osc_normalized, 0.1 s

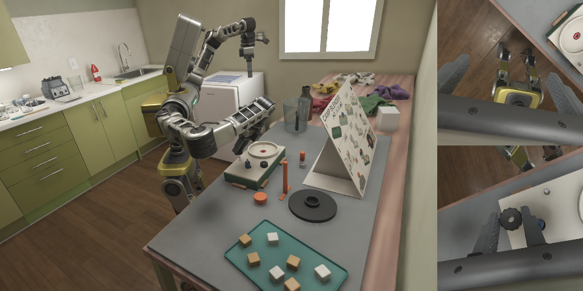R 316 -235 1098, -52 8 -85, 54 81 -25, 31. L 376 145 1311, 0 0 -100, 0 -100 0, 110. Base. Camera 383 -1108 1589, -15 87 -47, 99 10 -12

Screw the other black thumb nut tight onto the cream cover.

[-0.035, 0.096, -0.003, 0.123, 0.031, 0.130, 1.00, 0.000, 0.000, 0.000, 0.000, 0.000, 0.000, -1.00, 0.000, 0.000, 0.000]
